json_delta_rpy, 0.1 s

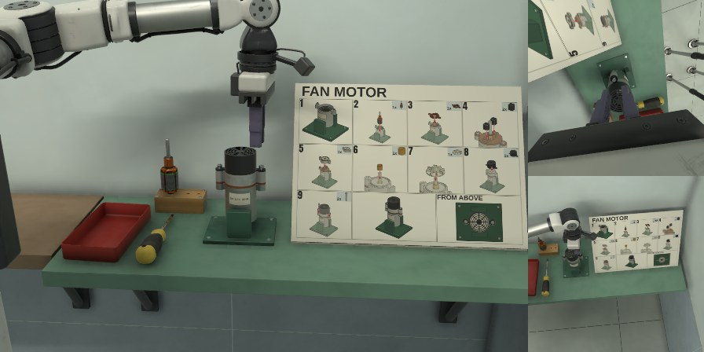R 695 -356 187, -1 1 -100, -100 9 1, 20. Camera -285 -422 472, 94 5 -34, 6 -100 0

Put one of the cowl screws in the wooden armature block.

{"arm": {"position": {"x": 0.2, "y": -2.3, "z": -1.4}, "rotation": {"roll": 0.1, "pitch": -0.1, "yaw": 0.8}}}
